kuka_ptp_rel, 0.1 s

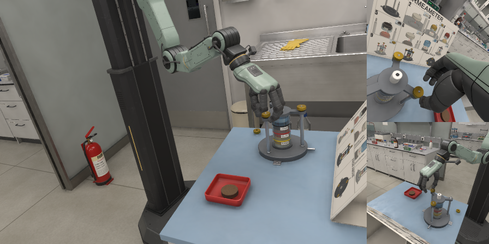R joints 17 17 94 0 -74 0, 672 -159 173, 0 0 -100, 96 -28 0, 39, tips 17 27 148, 31 86 150, 8 85 149, -13 48 80. Torso joints 826. Base. Camera 1067 -914 562, -65 65 -40, 75 64 -19

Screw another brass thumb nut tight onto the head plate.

PTP_REL {A1 -0.94, A2 -0.15, A3 0.26, A4 -0.60, A5 -0.11, A6 0.91}
GRIP(39.3)
SET_thumb({thumb_x 0.9, thumb_y -0.5, thumb_z 1.0})
